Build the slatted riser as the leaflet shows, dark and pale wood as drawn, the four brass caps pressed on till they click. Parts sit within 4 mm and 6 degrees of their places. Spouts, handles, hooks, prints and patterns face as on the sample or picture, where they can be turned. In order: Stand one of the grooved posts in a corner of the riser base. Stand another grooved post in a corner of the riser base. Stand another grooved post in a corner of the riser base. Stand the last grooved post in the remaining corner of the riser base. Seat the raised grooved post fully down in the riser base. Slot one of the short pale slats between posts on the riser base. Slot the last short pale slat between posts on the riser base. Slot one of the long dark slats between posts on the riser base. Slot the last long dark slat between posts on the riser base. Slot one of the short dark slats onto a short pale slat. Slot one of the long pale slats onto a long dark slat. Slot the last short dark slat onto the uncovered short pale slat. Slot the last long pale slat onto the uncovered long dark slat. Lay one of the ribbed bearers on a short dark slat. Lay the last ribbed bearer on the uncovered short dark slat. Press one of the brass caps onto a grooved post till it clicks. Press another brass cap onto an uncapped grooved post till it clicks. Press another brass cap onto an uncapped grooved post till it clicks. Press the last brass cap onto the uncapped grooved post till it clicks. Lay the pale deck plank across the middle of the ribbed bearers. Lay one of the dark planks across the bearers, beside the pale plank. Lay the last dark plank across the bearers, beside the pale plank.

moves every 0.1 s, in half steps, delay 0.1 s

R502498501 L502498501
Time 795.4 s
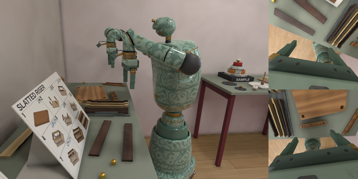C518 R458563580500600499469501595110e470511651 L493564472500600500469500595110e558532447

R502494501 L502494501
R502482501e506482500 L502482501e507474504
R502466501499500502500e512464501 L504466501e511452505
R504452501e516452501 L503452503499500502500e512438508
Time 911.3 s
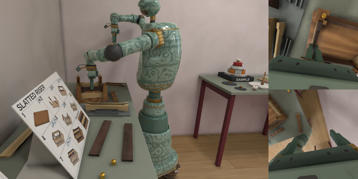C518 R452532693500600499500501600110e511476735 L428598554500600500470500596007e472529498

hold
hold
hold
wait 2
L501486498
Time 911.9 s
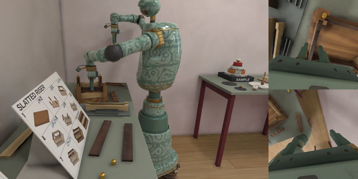C518 R452532693500600499500501600110e511476735 L428598554500600500470500596036e472529498

L504468498
L510446487500502500500
L520436470500504500500
L536454445500508500500
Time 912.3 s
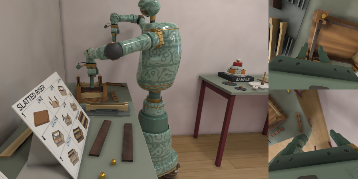C518 R452532693500600499500501600110e511476735 L429592553500600500471500596036e473526496

L551482423500512500500
L560502412500514500500
L560508412498514499500
L560508412498514499500
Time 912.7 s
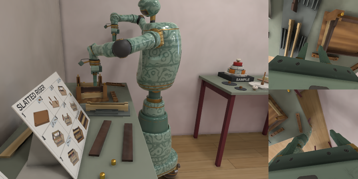C518 R453532693500600499500501600110e511476735 L439587539499600501478499598036e486522483

L559508414498514499500
L553508420501512498500
L547508430501512498500
L534510448498508499500
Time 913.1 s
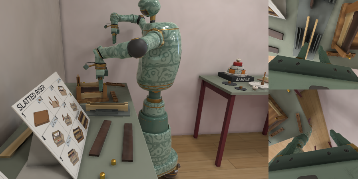C518 R453532693500600499500501600110e511476735 L451589520499600501488499599036e505519473

L524510466498504499500
L512508484
L505504496500502500500
L501502498
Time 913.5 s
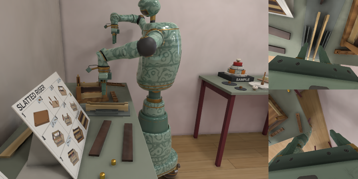C518 R453532693500600499500501600110e511476735 L456591512500600500492500600036e514517471

hold
hold
hold
L506512501
L512526500
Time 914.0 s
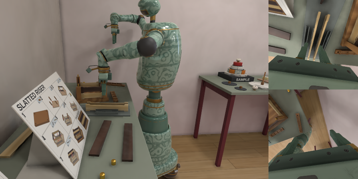C518 R453532693500600499500501600110e511476735 L456591512500600500493500600036e514518471

L519546499
L521562500
L516570500
L507566500
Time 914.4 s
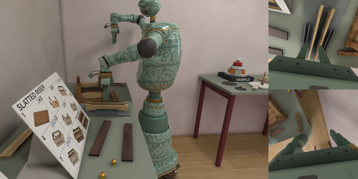C518 R453532693500600499500501600110e511476735 L459600512500600500493500600036e514520471

L502554501
L500538500
L500522500
hold
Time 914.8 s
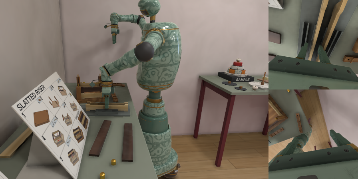C518 R452532693500600499500501600110e511476735 L460612512500600500493500600036e511524472

L502502501
L502500501500500500464
hold
hold
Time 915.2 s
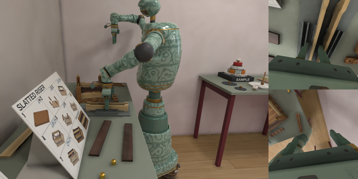C518 R453532693500600499500501600110e511476735 L460614512500600500493500600032e511524472

hold
hold
hold
L500484500
L500462500
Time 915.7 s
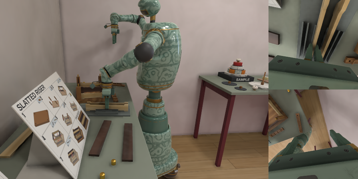C518 R452532693500600499500501600110e511476735 L460614512500600500493500600007e511524472

L500432500
L500408500
L500396500
L495394504500502500500
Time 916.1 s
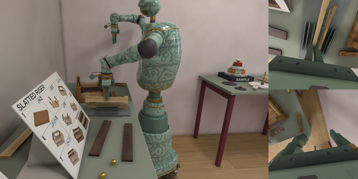C518 R453532693500600499500501600110e511476735 L460598512499600500493500600007e515519471

L477408524500514500500
L457432547499526497500e443498511
L442464561499534497500e416504521
L435484569500538500500e409512531
